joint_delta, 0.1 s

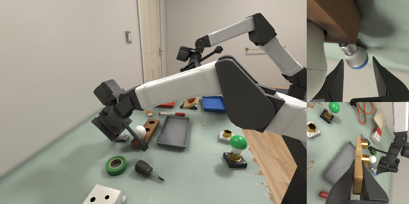R joints 14 45 64 53 32 62, 482 -21 211, -6 86 -50, 63 42 65, 12. L joints 1 75 34 23 72 6, 732 236 35, 71 -32 -63, 17 94 -28, 56. Camera 377 588 357, 43 -82 -38, -89 -45 -5

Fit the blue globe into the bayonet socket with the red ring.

R500500500500500500490 L504548431525501501500
